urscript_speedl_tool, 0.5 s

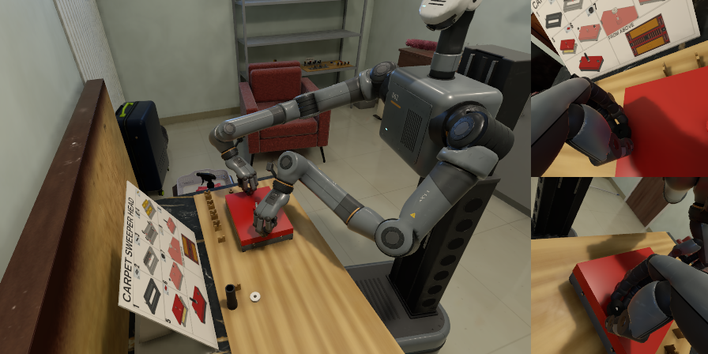R -87 671 921, 0 100 -2, 74 -1 -67, 19, tips 17 28 124, 25 65 125, 6 62 125, -13 40 67. L -15 670 708, 0 100 1, 67 -1 74, 19, tips 17 -29 123, 25 -64 125, 6 -64 125, -13 -40 66. Base. Camera 748, -2 56 83, 100 3 0

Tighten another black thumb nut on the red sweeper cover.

speedl(in_tool([0.000, 0.000, 0.001, 0.01, 0.00, 0.00]), a=5) # right
rq_move(250) # right
set_thumb([0.001, 0.018, -0.005]) # right
set_index([0.000, -0.007, -0.002]) # right
set_middle([0.000, -0.003, -0.003]) # right
set_ring([0.000, 0.000, -0.006]) # right
speedl(in_tool([-0.001, 0.001, 0.000, 0.00, 0.00, 0.00]), a=5) # left
rq_move(252) # left
set_thumb([0.003, -0.026, -0.008]) # left
set_index([-0.002, 0.010, -0.003]) # left
set_middle([0.000, 0.011, -0.005]) # left
set_ring([0.000, 0.000, -0.006]) # left
set_base([0.000, 0.000, 0.000])
